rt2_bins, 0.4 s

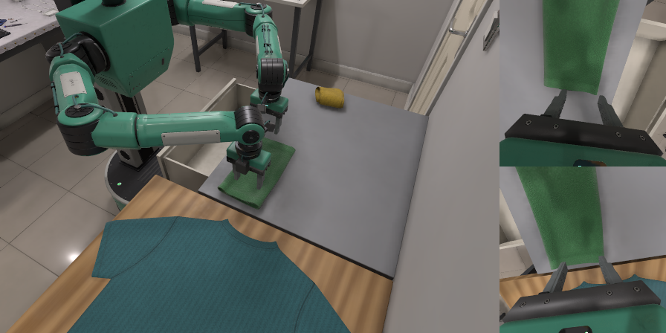R 716 -275 842, -1 0 -100, 100 0 -1, 62. L 667 -49 850, -2 1 -100, -100 1 2, 61. Base. Camera 981 -763 1531, -31 58 -75, 88 47 0

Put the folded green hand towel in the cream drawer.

0 144 126 120 129 128 128 111 177 125 112 128 128 128 113 128 128 128
